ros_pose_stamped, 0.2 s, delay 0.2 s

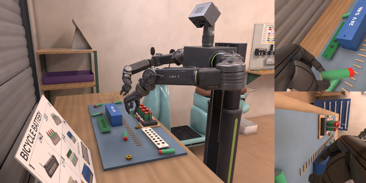R 486 -309 88, 65 25 -72, -35 94 1, 13, tips 13 21 104, 13 58 106, 6 37 62, -9 34 55, -18 33 50. L 555 163 131, -4 -8 -100, -88 48 0, 5, tips 13 -27 104, 14 -52 105, 6 -37 53, -8 -35 47, -18 -35 43. Base. Camera 791 997 461, -29 -92 -26, -95 30 -1
right_pose: {position: {x: 0.4858, y: -0.3086, z: 0.0877}, orientation: {x: -0.164, y: 0.912, z: 0.070, w: 0.370}}
right_gripper: {position: 0.0133}
right_thumb: {thumb_x: 0.0129, thumb_y: 0.0214, thumb_z: 0.1043}
right_index: {index_x: 0.0130, index_y: 0.0577, index_z: 0.1055}
right_middle: {middle_x: 0.0056, middle_y: 0.0367, middle_z: 0.0624}
right_ring: {ring_x: -0.0088, ring_y: 0.0339, ring_z: 0.0553}
right_little: {little_x: -0.0177, little_y: 0.0330, little_z: 0.0502}
left_pose: {position: {x: 0.5548, y: 0.1630, z: 0.1314}, orientation: {x: 0.509, y: -0.860, z: 0.026, w: 0.039}}
left_gripper: {position: 0.0052}
left_thumb: {thumb_x: 0.0126, thumb_y: -0.0270, thumb_z: 0.1040}
left_index: {index_x: 0.0144, index_y: -0.0519, index_z: 0.1053}
left_middle: {middle_x: 0.0058, middle_y: -0.0375, middle_z: 0.0530}
left_ring: {ring_x: -0.0081, ring_y: -0.0355, ring_z: 0.0475}
left_little: {little_x: -0.0183, little_y: -0.0348, little_z: 0.0430}
base: {forward: 0.0000, left: 0.0000, turn_left: 0.000}

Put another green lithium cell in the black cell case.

right_pose: {position: {x: 0.4886, y: -0.3410, z: 0.0557}, orientation: {x: -0.110, y: 0.933, z: 0.040, w: 0.341}}
right_gripper: {position: 0.0131}
right_thumb: {thumb_x: 0.0131, thumb_y: 0.0214, thumb_z: 0.1040}
right_index: {index_x: 0.0129, index_y: 0.0570, index_z: 0.1052}
right_middle: {middle_x: 0.0055, middle_y: 0.0368, middle_z: 0.0626}
right_ring: {ring_x: -0.0089, ring_y: 0.0338, ring_z: 0.0552}
right_little: {little_x: -0.0173, little_y: 0.0331, little_z: 0.0504}
left_pose: {position: {x: 0.5164, y: 0.1276, z: 0.1616}, orientation: {x: 0.285, y: -0.955, z: -0.023, w: -0.080}}
left_gripper: {position: 0.0000}
left_thumb: {thumb_x: 0.0147, thumb_y: -0.0428, thumb_z: 0.0986}
left_index: {index_x: 0.0160, index_y: -0.0359, index_z: 0.0992}
left_middle: {middle_x: 0.0058, middle_y: -0.0375, middle_z: 0.0529}
left_ring: {ring_x: -0.0082, ring_y: -0.0349, ring_z: 0.0476}
left_little: {little_x: -0.0179, little_y: -0.0344, little_z: 0.0432}
